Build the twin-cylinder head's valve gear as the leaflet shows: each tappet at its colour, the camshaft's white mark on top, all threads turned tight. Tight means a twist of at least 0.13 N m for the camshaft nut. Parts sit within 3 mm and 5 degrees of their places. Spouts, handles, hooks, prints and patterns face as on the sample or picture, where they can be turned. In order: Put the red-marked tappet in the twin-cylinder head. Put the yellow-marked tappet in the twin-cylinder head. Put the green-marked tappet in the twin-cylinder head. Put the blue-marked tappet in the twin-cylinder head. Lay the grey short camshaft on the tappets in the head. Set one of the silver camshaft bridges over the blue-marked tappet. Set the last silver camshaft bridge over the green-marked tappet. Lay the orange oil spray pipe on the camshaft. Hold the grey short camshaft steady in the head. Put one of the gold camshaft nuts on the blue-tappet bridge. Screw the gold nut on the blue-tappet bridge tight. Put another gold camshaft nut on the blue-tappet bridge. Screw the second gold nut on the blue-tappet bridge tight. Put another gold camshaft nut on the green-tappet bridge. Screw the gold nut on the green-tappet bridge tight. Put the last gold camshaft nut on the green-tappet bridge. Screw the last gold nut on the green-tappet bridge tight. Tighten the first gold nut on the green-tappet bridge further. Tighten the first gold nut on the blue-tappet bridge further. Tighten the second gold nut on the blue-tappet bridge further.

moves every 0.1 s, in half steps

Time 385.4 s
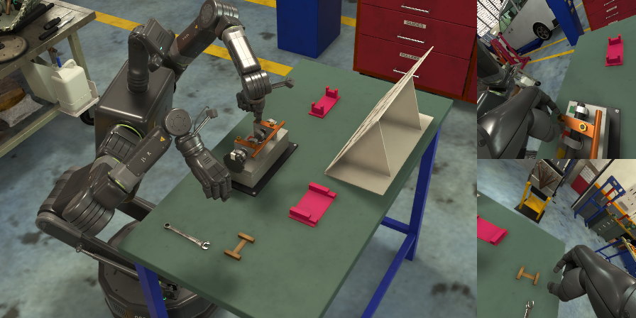C542 R463766519500600500573500432010t515529625i515565626m506544574r490540566l479539559e386752496 L489782617500600501520501402008t515470624i515436626m507457574r490459566l479461560e464717660

Li500502500
L498500502t500497500i500504500
L498500502498504500500t500495499i501506498m500500499r500500499l500500499
L498500502498506500500t500498500i501504500m499500500r500501500l501500500
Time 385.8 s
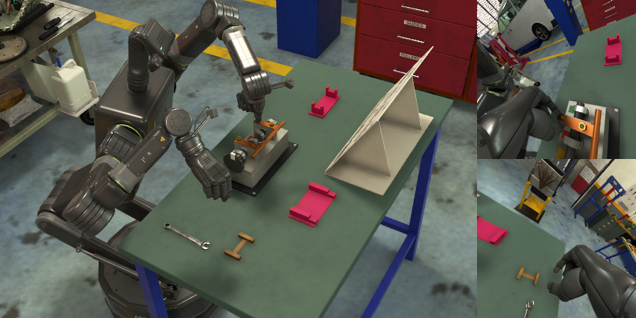C542 R463767519500600500573500432010t515529625i515565626m506544574r490540566l479539559e386752496 L489782617500600500519500402003t515467624i516441625m507456574r490460566l479461559e464717660

L498498504500508500500t500499499i501503499e510506505
L498498504500514500500t500494498i501507498m500500499r500500498l500500499e515510507
L500498502500526500500i501508497m500500497r500500497l500500497e519512512
L500498502500544500500r500500497
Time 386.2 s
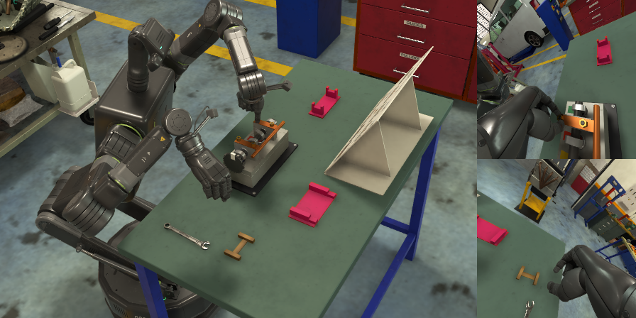C542 R463766519500600500573500432010t515529625i515565626m506544574r490540566l479539559e386752496 L489782617500600500504500400001t515466623i516442625m506456572r490460564l479461557e467718663

L500498502500564500500t501494499m500500497r500500497l501499497e494488520
L498498502500584500500t501493499i501508498m500500497r500500497
L498498504500602500500t501493498m500500497r500500497l501499498
L500498504498612500500t501493498i501509497m500500497r500500497l500500498
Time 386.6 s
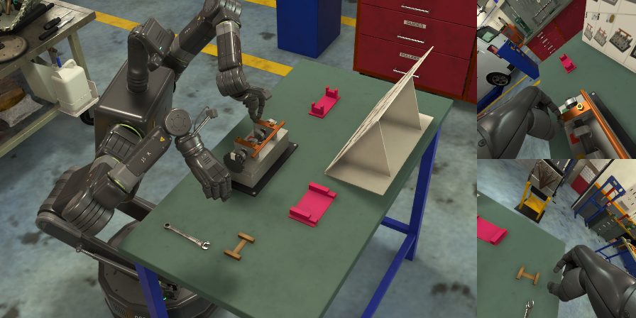C542 R463767519500600501573500432010t515529625i515565626m506544574r490540566l479539559e385752496 L489782617500600500442500418001t515465624i516442625m506456569r490460561l479460555e466716670

L500498502498616500500t501491497i502511496m500500497l500500498
L498498502500614500500t501490497i502511496m500500497r500499497l500500498
L498498502500614500500t501489496i502512495m500500497l500499498
L498498502500614500500m500500497e525538607
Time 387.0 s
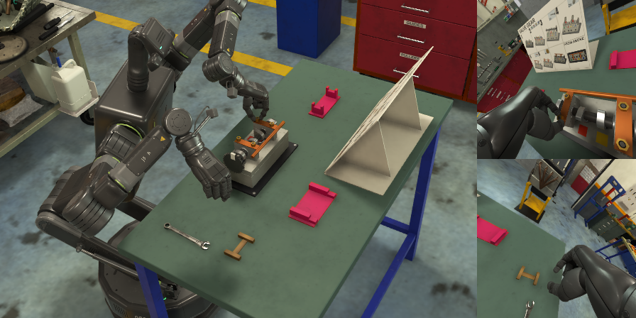C542 R463767519500600501573500432010t515529625i515565626m506544574r490540566l479539559e386752496 L489782617500600500401500489001t515465623i516442625m506456565r491459558l479459552e470719690

L498498502500616500500i502513495m500499498r499499499
L498498502500614500500m500499498l500499499e523564602
L498498502498612500500
L498498502498608502500r500499499
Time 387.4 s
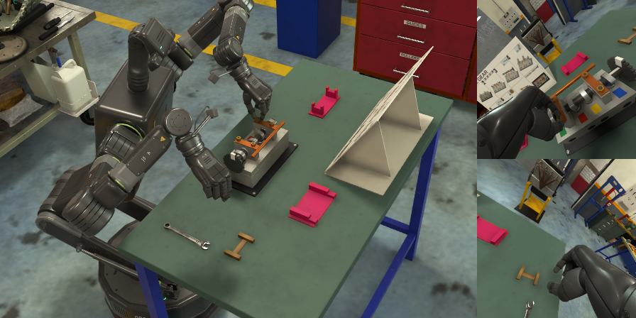C542 R463767519500600500573500432010t515529625i515565626m506544574r490540566l479539559e385752496 L489782617500600500425500566001t515464623i516442625m506455563r490459557l478458551e475731711

L498498502500604502500
L498498502500602500500e536596525
L496496502500606500500e553624491
L498498502500608500500e556628461
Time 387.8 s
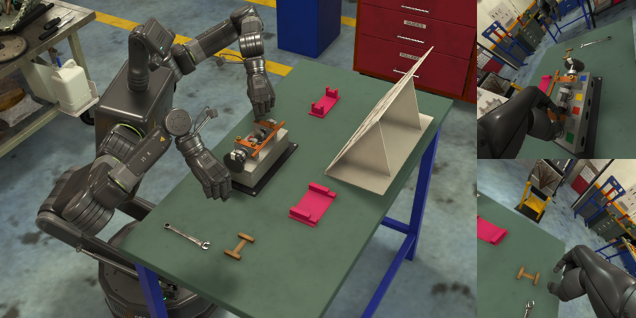C542 R463767519500600500573500432010t515529625i515565626m506544574r490540566l479539559e385753496 L489782617500600501490499600001t514464623i516442625m506455563r490458556l478458551e483752716

L498498502500612500500
L498496502498612500500
L498496502498598500500
L498498502500578500500
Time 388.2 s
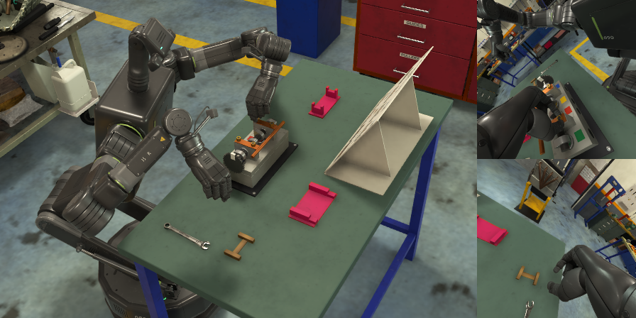C542 R463767519500600500573500432010t515529625i515565626m506544574r490540566l479539559e385753496 L489782617500600500561500580001t515465623i516443625m506455563r490458556l478458551e491766703

L498498504500544500500
L498496504
hold
hold
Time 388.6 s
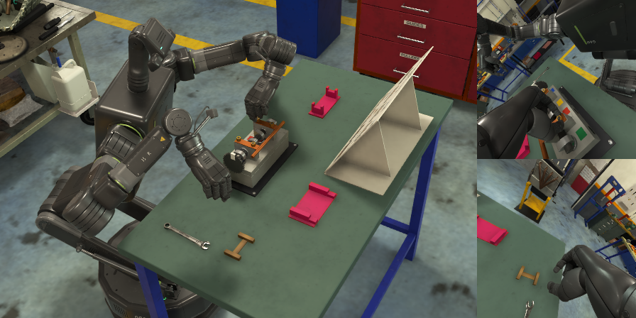C542 R463767519500600500573500432010t515529625i515565626m506544574r490540566l479539559e385752496 L489782617499600500570501571001t514465623i516443625m506455563r490458556l478458551e492768699

L498496502500486498500t502492498i502508497r500499500e497490512
L500496502500470498500t500498499i500502499r500499500
L500496504500442500500t500501500i500499500r500501500
L498496504500418500500t500501500i499499500r500501500
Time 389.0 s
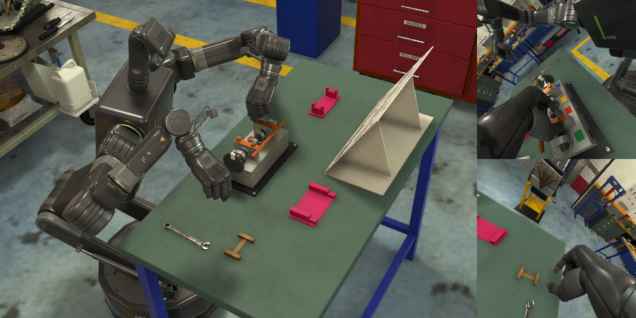C542 R463767519500600500573500432010t515529625i515565626m506544574r490540566l479539559e385753496 L489782617500600500545500589003t514466623i516441625m506455563r490458556l478458551e491766704

L498496504500402500500t501502500i500498500e474466566
L500498504500396500500t501503500i500498500
L500498502500394500500
L498500502498394500500t500501500
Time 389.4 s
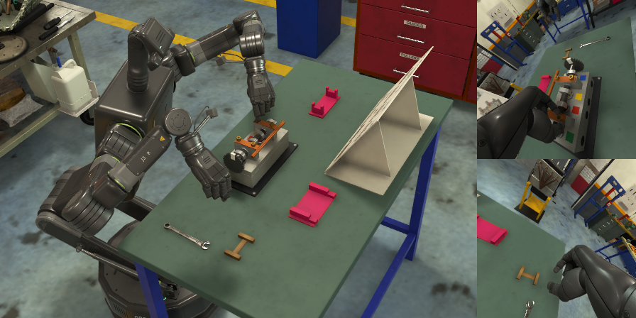C542 R463766519500600500573500432010t515529625i515565626m506544574r490540566l479539559e385752496 L489782617500600501472499596007t515469623i516439625m506455563r490458556l478458551e485757715

L498498502498394500500
L498498502500394500500t500501500i499498500m500501505r500500503l500501504e489430465
L498498502500392500500
L498498502500394500500i499498500m500501505r500500503l500501503
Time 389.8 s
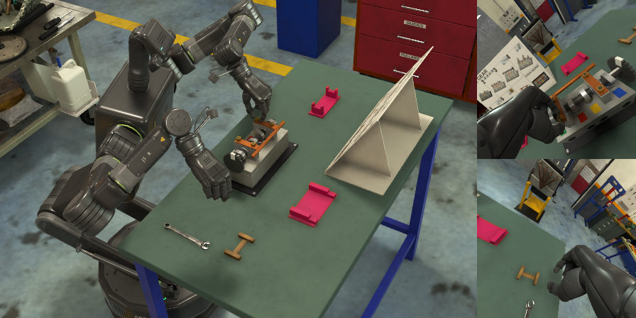C542 R463767519500600500573500432010t515529625i515565626m506544574r490540566l479539559e386753496 L489782617500600500413500549008t515470623i515437625m506456567r490458559l478459554e483744709

L498496502500394500500r500500502
L498498502500392500500t500500501i500499500m500500502r500501503l500500501e478424406
L498498500500392500500t500501501m500501503r500502503l500500502e454404406
L498498502500394500500m500500504r500501503e438402406
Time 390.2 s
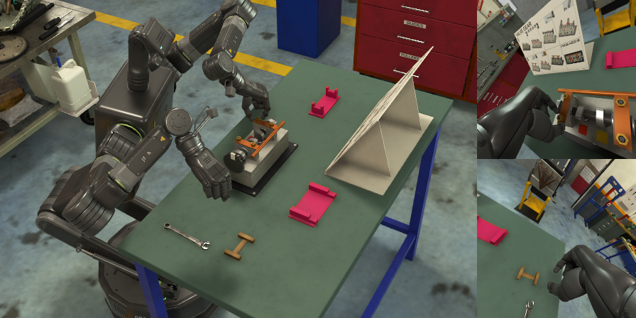C542 R463766519500600500573500432010t515529625i515565626m506544574r490540566l479539559e385752496 L489782617500600500403500474009t514470624i515435625m506457570r490460562l478460556e478728691

L498498502500408500500m500500504l500500502e453438422
L498496502500428498500r500500502
L500498502500458500500m500500502r500500502l500500501
Lr500500502l501501502
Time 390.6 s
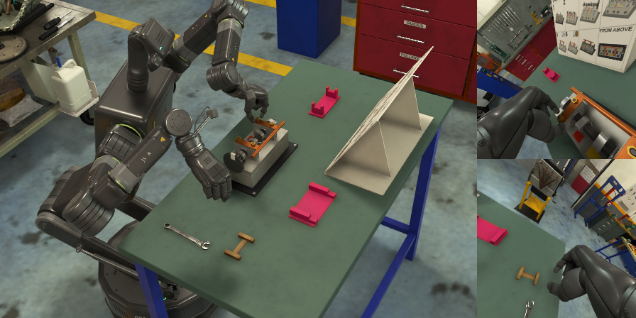C542 R463767519500600500573500432010t515529625i515565626m506544574r490540566l479539559e386752496 L489782617500600500424500435010t514471624i515435625m507457573r490460565l478460558e472720678

L498498504500498500500
hold
hold
L498500502500502500500t501497500i500502500
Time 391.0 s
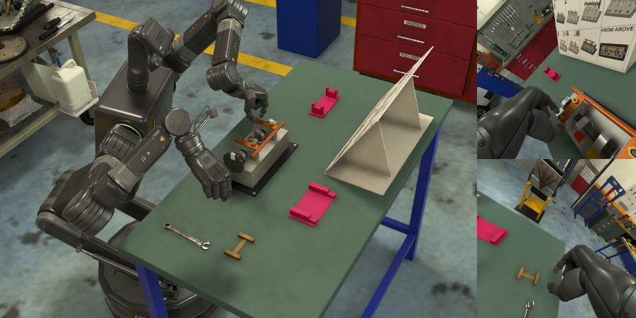C542 R463766519500600500573500432010t515529625i515565626m506544574r490540566l479539559e385752496 L489782617500600500424500435010t514471624i515435625m507457574r490460566l479461559e472720678

L498500502500504500500t500495500i500504500
L498500504500506500500t500495500
L498498504500510500500t500496500i500504500
L500498502500518500500t500498499
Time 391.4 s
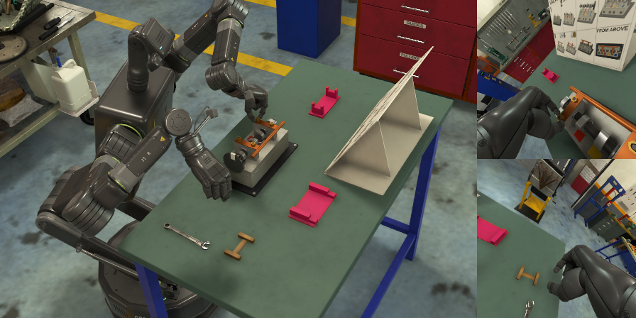C542 R463767519500600500573500432010t515529625i515565626m506544574r490540566l479539559e385752496 L489782617500600501420501440003t515466625i515439625m507457574r490460566l479461559e472720679

L500498502500530500500t501493498i501507498m500499499r500500498l500500499
L500498504500548500500t501488496i502511496m500500497r500500497l500500497
L500498504498566500500t501487495i502513495l501500497e509510559
L498498502498586502500t501486496m500500497r500500497
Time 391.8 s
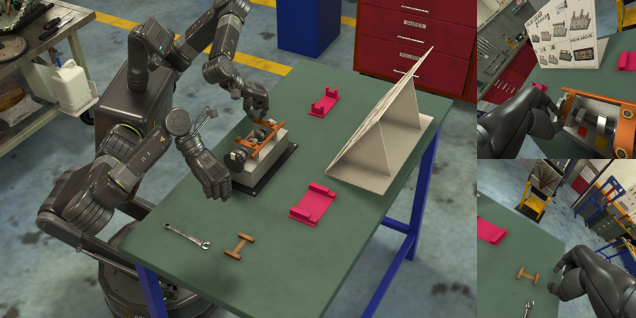C542 R463766519500600501573500432010t515529625i515565626m506544574r490540566l479539559e385752496 L489782617500600500403500476000t515464624i516441625m507457571r490460563l479461556e473721687

L498498502500600502500t501487496m500500497r500500497l501499498
L500498502500604500500m500500497l500500498e518550596
L498498500498608500500m500500497r500500497l500500498
L498498500498608500500m500500497l500500498
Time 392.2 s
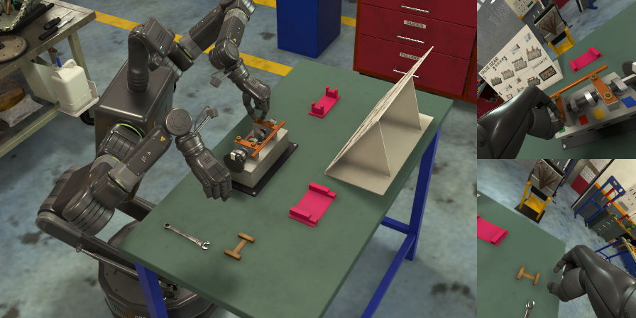C542 R463767519500600500573500432010t515529625i515565626m506544574r490540566l479539559e386752496 L489782617500600500413500550000t515464624i516440625m507456567r491460560l479460554e477732707

L498498500500606500500t500489496i502511496m500500497r500499497l500499498e514570569
L496498500500604500500t501491497i502510497m500500497l500499498
L498498502500604500500t501489496i502512496m500500497e526582526
L500498502498602500500t500494498i501508498m500499498r499499499l500499499
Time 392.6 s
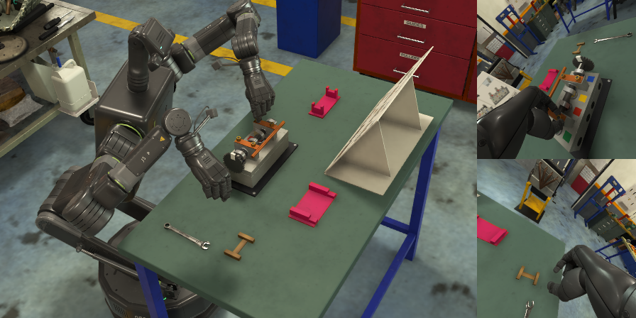C542 R463766519500600500573500432010t515529625i515565626m506544574r490540566l479539559e385753496 L489782617500600501471499596000t516464624i516441625m507456564r491459557l479459552e481747717

L500498502498602500500t500496499i501505499
L498498502500604500500m500499500r499498500
L498498502500604500500t498496499m500500501l500500501
L500498502500594500500t498494498i501507498
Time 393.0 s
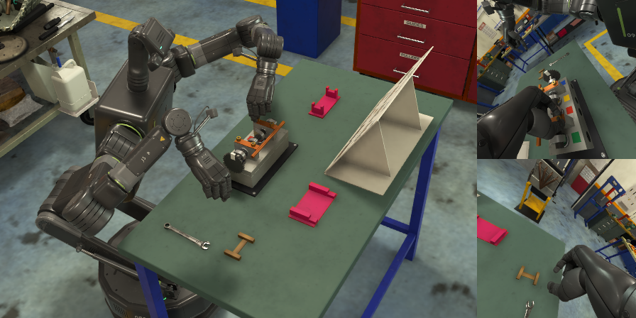C542 R463766519500600500573500432010t515529625i515565626m506544574r490540566l479539559e385753496 L489782617499600500544500590001t517464624i516442625m507455564r490458557l478458552e488760710

L500498500498580500500t498492498i501507498
L500498500500550498500t497491497i501508497m500500499r500500499l500500499
L500500500500522498500t496489496i501508497
Li501509497r500499499
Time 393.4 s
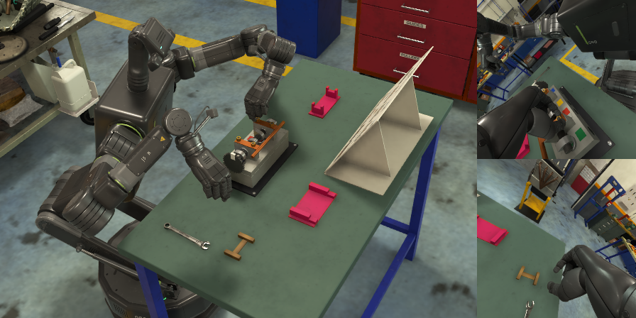C542 R463766519500600500573500432010t515529625i515565626m506544574r490540566l479539559e385752496 L489782617499600499569501572000t518464624i516442625m507456563r490458557l478458551e491763701

Lt495488496i501510497r500499499
Lt496490497i501509497
L500498500t498496499i501504499
Lt500501500i501500500r500501500
L500496500t500501500i500499500
Lt499502500i499498500
